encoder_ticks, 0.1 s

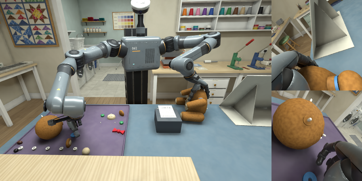R joints 60 67 -75 56 -97 107 -21, 503 -467 19, 0 0 -100, -94 -35 0, 28, tips 17 16 108, 27 77 109, 6 44 75, -13 40 66. L joints 85 63 -91 121 80 -108 171, 503 215 111, 6 2 -100, 8 -100 -1, 94, tips 8 7 122, 29 -101 125, 6 -107 124, -18 -102 121. Torso joints 624. Base. Camera 1067 -293 469, -88 22 -42, 24 97 -2
2735,2810,1200,2680,950,3269,1814,28,17,16,108,27,77,109,6,44,75,-13,40,66,3016,2759,1017,3429,2958,815,3998,94,8,7,122,29,-101,125,6,-107,124,-18,-102,121,624,0,0,2048

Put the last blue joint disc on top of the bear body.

2726,2796,1197,2665,947,3254,1812,29,17,16,107,27,78,109,6,45,75,-13,40,66,3011,2763,1015,3433,2955,823,3995,79,14,-49,120,27,-69,127,6,-85,125,-17,-93,122,624,0,0,2048
